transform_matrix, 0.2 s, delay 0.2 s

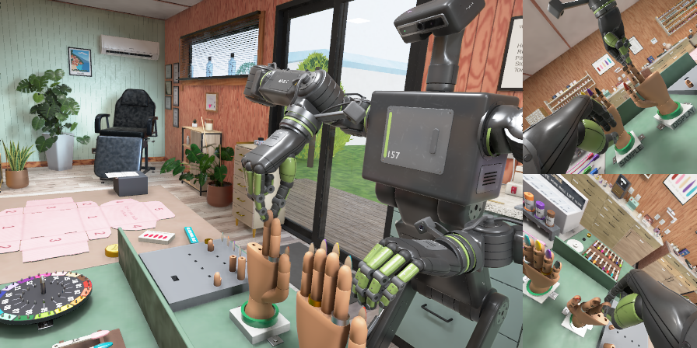R 531 28 1037, -1 0 -100, 100 -2 -1, 0, tips 15 37 123, 17 56 125, 7 45 63, -10 43 56, -22 42 51. L 451 177 940, 63 -19 -75, -72 21 -66, 8, tips 15 -36 124, 21 -58 125, 4 -58 125, -12 -58 122, -28 -60 109. Camera 858 461 1218, -57 -80 -21, -82 57 6
right matrix: 0.023 1.000 -0.009 0.531 1.000 -0.023 0.004 0.028 0.004 -0.009 -1.000 1.037; gripper: 0.000; thumb: 0.015 0.037 0.123; index: 0.017 0.056 0.125; middle: 0.007 0.045 0.063; ring: -0.010 0.043 0.056; little: -0.022 0.042 0.051
left matrix: -0.284 -0.720 0.634 0.451 -0.959 0.210 -0.191 0.177 0.004 -0.662 -0.750 0.940; gripper: 0.008; thumb: 0.015 -0.036 0.124; index: 0.021 -0.058 0.125; middle: 0.004 -0.058 0.125; ring: -0.012 -0.058 0.122; little: -0.028 -0.060 0.109

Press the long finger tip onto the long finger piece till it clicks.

right matrix: 0.023 1.000 -0.011 0.532 1.000 -0.023 0.000 0.028 -0.001 -0.011 -1.000 1.036; gripper: 0.010; thumb: 0.015 0.027 0.124; index: 0.015 0.067 0.125; middle: 0.007 0.044 0.068; ring: -0.010 0.041 0.059; little: -0.022 0.040 0.055
left matrix: -0.284 -0.720 0.634 0.452 -0.959 0.211 -0.190 0.177 0.003 -0.661 -0.750 0.940; thumb: 0.015 -0.035 0.124; index: 0.021 -0.059 0.125; middle: 0.004 -0.058 0.126
